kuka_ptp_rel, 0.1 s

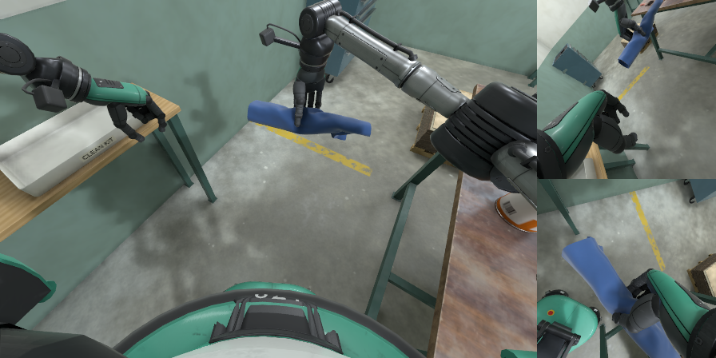R joints 80 14 -70 61 68 -96 44, 551 -47 154, -57 1 -82, 82 -2 -57, 27, tips 20 18 125, 19 63 127, 4 58 127, -13 55 122, -28 51 109. L joints 30 84 -25 114 99 -58 -23, 444 304 193, -1 0 -100, -70 72 0, 20, tips 15 -22 124, 16 -72 125, 6 -43 74, -10 -41 66, -21 -39 60. Torso joints 284. Base. Head 4 52. Camera 110 6 526, 55 4 -83, 6 -100 0

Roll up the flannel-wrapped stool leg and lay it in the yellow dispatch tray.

R: PTP_REL {A1 -0.01, A2 0.03, A3 0.00, A4 0.06, A5 0.00, A6 -0.01, A7 0.03}
R: GRIP(12.3)
R: SET_middle({middle_x -0.2, middle_y -1.1, middle_z 0.4})
L: PTP_REL {A1 -0.03, A2 0.06, A3 0.01, A4 0.03, A5 0.04, A6 0.05, A7 0.00}
L: GRIP(20.4)
SET_base({forward 2.8, left -0.3, turn_left -0.18})
